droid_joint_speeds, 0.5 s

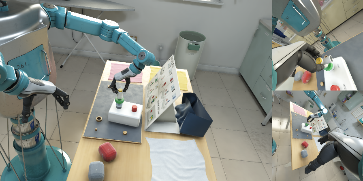R joints 65 55 -28 111 97 -94 -15, 427 -250 408, 0 0 -100, 44 90 0, 96, tips 15 -12 123, 21 106 124, 4 106 125. L joints 81 32 -84 63 114 -101 -116, 470 221 202, 0 0 -100, 84 54 0, 26, tips 15 -27 125, 24 -67 126, 6 -68 125. Torso joints 371. Camera 818 -625 871, -24 77 -59, 92 37 10

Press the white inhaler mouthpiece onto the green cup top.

[0.01, 0.00, 0.00, 0.00, 0.00, 0.00, 0.00, 0.00, 0.000, 0.000, 0.000, 0.000, 0.000, 0.000, 0.000, 0.000, 0.000, 0.13, 0.16, 0.03, 0.33, 0.12, -0.05, 0.23, 0.31, 0.000, 0.040, 0.000, -0.001, -0.042, 0.000, 0.002, -0.043, 0.001, -0.002]
